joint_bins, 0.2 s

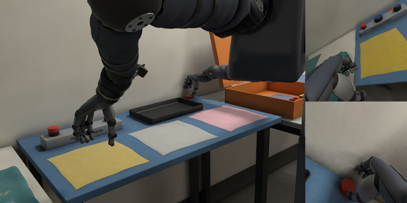R joints 6 39 8 72 15 -24 25, 575 -602 44, 42 -21 -88, 79 -40 47, 54, tips 15 15 124, 20 88 129, 4 80 125, -12 76 121, -28 90 109. L joints -18 96 -13 138 29 -48 76, 382 329 144, 0 -1 -100, -100 0 0, 57, tips 15 -10 124, 21 -83 126, 4 -83 125, -13 -83 122, -28 -85 109. Torso joints 753. Base. Camera -149 879 441, 53 -81 -26, -84 -53 -6

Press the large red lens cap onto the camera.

129 126 127 122 127 133 127 150 128 129 128 128 128 128 128 126 128 128 126 128 128 128 128 129 132 125 128 126 131 132 152 128 128 128 128 128 128 128 128 128 128 128 128 128 128 128 128 128 128 128
